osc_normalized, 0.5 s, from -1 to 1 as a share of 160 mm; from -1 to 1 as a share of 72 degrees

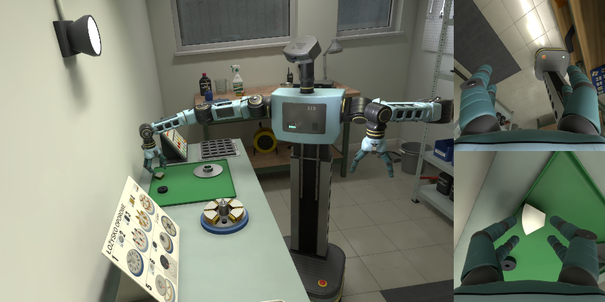R 309 -732 59, -7 4 -100, -93 36 8, 50, tips 18 -27 131, 19 39 131, -19 39 131, -19 -26 131. L 330 299 208, 0 0 -100, 0 -100 0, 112, tips 19 66 131, 19 -66 131, -19 -66 131, -19 66 131. Base. Camera 1500 289 783, -82 -41 -40, -41 91 -8

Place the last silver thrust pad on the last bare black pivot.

[0.002, 0.002, -0.033, 0.004, 0.000, 0.008, 0.11, 0.000, 0.000, 0.000, 0.000, 0.000, 0.000, 0.000, 0.000, 0.000, 0.000, 0.000, 0.000, 0.000, 0.000, 0.000, 0.000, 0.000, 0.000, -1.00, 0.000, 0.000, 0.000, 0.000, 0.000, 0.000, 0.000, 0.000, 0.000, 0.000, 0.000, 0.000, 0.000, 0.000, 0.000]
